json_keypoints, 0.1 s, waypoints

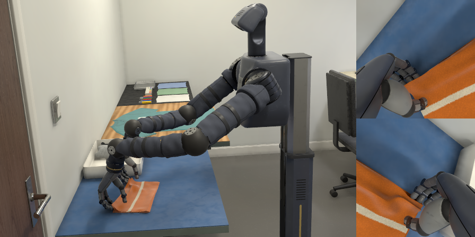R 594 19 32, -37 5 -93, 92 -13 -38, 35, tips 15 22 124, 21 71 126, 4 72 125, -13 71 122, -27 74 109. L 623 238 31, -38 6 -92, -92 13 38, 34, tips 15 -22 124, 21 -72 125, 4 -71 125, -13 -72 122, -28 -74 109. Base. Camera 372 1731 748, 0 -97 -26, -100 1 -6
{"right": {"points": [639.3, 13.0, 143.0, 569.3, 22.4, 42.3, 619.4, 15.5, 21.6], "thumb": [15.3, 21.8, 124.4], "index": [21.1, 71.3, 125.7], "middle": [4.3, 71.6, 125.3], "ring": [-12.5, 71.4, 121.8], "little": [-27.3, 73.6, 108.9]}, "left": {"points": [668.2, 231.0, 141.5, 598.1, 241.3, 40.9, 647.6, 234.4, 20.2], "thumb": [15.2, -22.1, 124.4], "index": [20.9, -71.5, 125.4], "middle": [4.3, -71.0, 125.2], "ring": [-12.6, -71.9, 121.6], "little": [-27.6, -73.8, 108.9]}, "base": [0.0, 0.0, 0.000]}

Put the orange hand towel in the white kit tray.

{"right": {"points": [638.8, 13.1, 145.3, 568.8, 22.5, 44.3, 619.9, 15.4, 23.6], "thumb": [15.4, 19.3, 124.4], "index": [21.1, 73.7, 125.7], "middle": [4.3, 74.2, 125.2], "ring": [-12.5, 74.5, 121.8], "little": [-27.3, 76.9, 108.9]}, "left": {"points": [667.7, 231.8, 143.7, 597.7, 241.4, 42.9, 648.0, 234.3, 22.2], "thumb": [15.2, -19.2, 124.4], "index": [20.9, -74.0, 125.4], "middle": [4.3, -74.1, 125.1], "ring": [-12.6, -75.0, 121.6], "little": [-27.6, -76.8, 108.9]}}
